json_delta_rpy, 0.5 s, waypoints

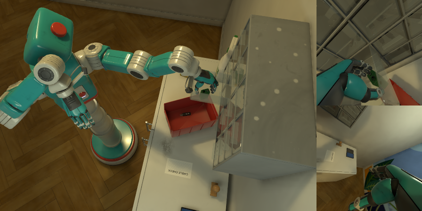R 300 24 528, 0 0 -100, 100 0 0, 63, tips 10 -8 81, 14 69 82, 3 70 83, -8 70 80, -19 69 68. L 418 380 476, 20 -7 -98, -46 -89 -4, 39, tips 10 -7 82, 14 -56 83, 3 -55 82, -8 -55 80, -18 -57 72. Camera 616 81 1137, -33 20 -92, 54 84 -1

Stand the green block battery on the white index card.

{"right": {"position": {"x": 0.1, "y": 0.2, "z": 0.0}}, "left": {"position": {"x": 1.3, "y": 0.1, "z": -7.5}, "rotation": {"roll": -0.7, "pitch": 0.4, "yaw": 0.0}, "thumb": {"thumb_x": 0.0, "thumb_y": -0.2, "thumb_z": 0.0}, "middle": {"middle_x": 0.1, "middle_y": 0.0, "middle_z": -0.2}, "ring": {"ring_x": 0.0, "ring_y": -0.1, "ring_z": 0.0}, "little": {"little_x": 0.1, "little_y": 0.0, "little_z": 0.0}}}
